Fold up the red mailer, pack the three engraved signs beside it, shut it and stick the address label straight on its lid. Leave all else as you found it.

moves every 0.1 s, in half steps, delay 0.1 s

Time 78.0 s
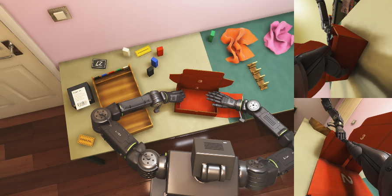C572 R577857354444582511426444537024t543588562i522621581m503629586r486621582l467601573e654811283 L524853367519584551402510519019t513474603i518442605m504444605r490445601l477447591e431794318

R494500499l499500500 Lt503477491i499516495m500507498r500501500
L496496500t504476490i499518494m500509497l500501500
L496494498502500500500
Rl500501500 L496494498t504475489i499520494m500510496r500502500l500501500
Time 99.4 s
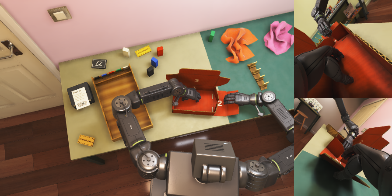C572 R594851354451587506414450511050t513507604i517570605m504570605r490572602l477573592e657803285 L542857362501600501400501505064t512500604i518423605m504424605r489422603l477422591e453797334

R438410506499500492500
R420416508499500490500e499462530
R408428509499500488500t500504500 Lt500498501
R398446508499500488500t500507500
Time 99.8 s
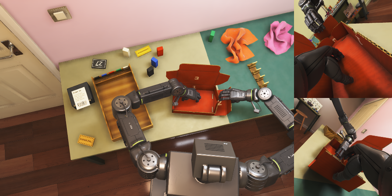C572 R584838355454589506412454511055t513502604i517570605m504570605r490572602l477573592e658798288 L542857362501600501400501505064t512500604i518423605m504424605r489422603l477422591e453797334

R394466509499500488500t500509501
R396488508499500490500t500509500
R414500509499500490500t500508500 Lm500498501
R470494503t500501500
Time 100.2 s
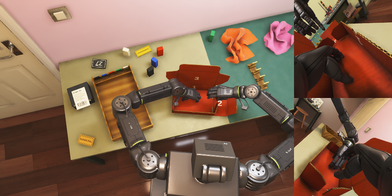C572 R568832357460592505409460511047t513510605i517570605m504570605r490572602l477573592e654795297 L542857362501600501400501505063t512500605i518423605m504424605r489422603l477422591e453797334

R536482496t500497500
R594478493e539478448
R626480489e546474433
R630486489500502500500
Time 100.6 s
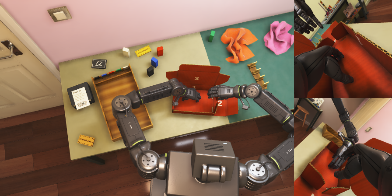C572 R573830356463593505408462511049t512509604i517570605m504570605r490572602l477573592e654794297 L542857362500600501400500505063t512500605i518423605m504424605r489422603l477422591e453797334

R623488488
R615492488498504502500
R613494489500504502500
R607506489498504504500
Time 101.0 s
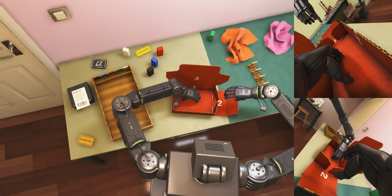C572 R593828354462592506409461513049t512508604i517570605m504570605r490572602l477573592e661790286 L542857362501600501400500505063t512500605i518423605m504424605r489422603l477422591e453797334

R598524490500504502500
R570554493500504502500
R542578496500504502500
R516568498
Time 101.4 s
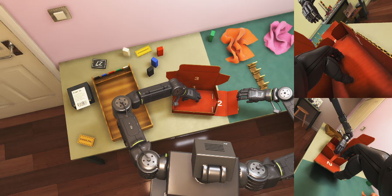C572 R609833353460591507410460515049t512508604i517570605m504570605r490572602l477573592e663790279 L542857362501600501400500505063t512500605i518423605m503424605r489422603l477422591e453797334

hold
hold
hold
hold
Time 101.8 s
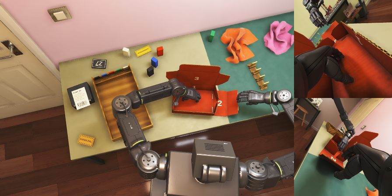C572 R610840353460591508410459516049t512508604i517570605m504570605r490572602l477573592e663793279 L542857362501600501400501505063t512500605i518423605m504424605r489422603l477422591e453797334

R476494502497500486500e499488512
R452488505495498472500e498480520
R432482505494496462500e493476535
R426484505494496458500
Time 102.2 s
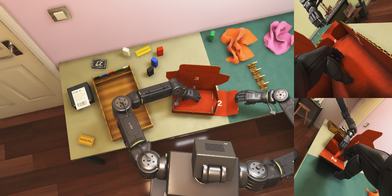C572 R606839353468594506407467516049t512508604i517570605m504570605r490571602l477573592e662791280 L542857362501600501400501505063t512500605i518424605m504424605r489422603l477422591e453797334

R428496505494494458500
R434514507494496460500
R444542506494496464500
R452562505497498472500
